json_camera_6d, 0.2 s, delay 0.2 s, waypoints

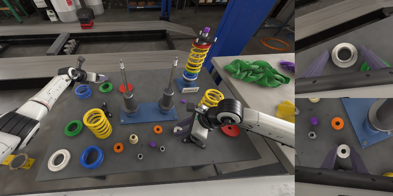R 147 151 561, -36 43 83, 43 -71 55, 40. L -328 -139 797, 14 -11 98, 98 16 -12, 100. Base. Head -3 52. Camera 1282, 0 -61 -79
{"right": {"position": [0.147, 0.151, 0.561], "rotation": [-0.829, -0.556, -0.067, 0.433, -0.712, 0.554], "gripper": 0.040}, "left": {"position": [-0.328, -0.139, 0.797], "rotation": [0.139, -0.981, -0.134, 0.980, 0.156, -0.122], "gripper": 0.100}, "base": [0.000, 0.000, 0.000], "head": [-0.061, 0.909]}

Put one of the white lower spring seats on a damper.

{"right": {"position": [0.145, 0.158, 0.566], "rotation": [-0.828, -0.556, -0.065, 0.434, -0.711, 0.553], "gripper": 0.030}, "left": {"position": [-0.328, -0.139, 0.796], "rotation": [0.139, -0.981, -0.134, 0.980, 0.156, -0.122], "gripper": 0.100}, "base": [0.000, 0.000, 0.000], "head": [-0.067, 0.906]}
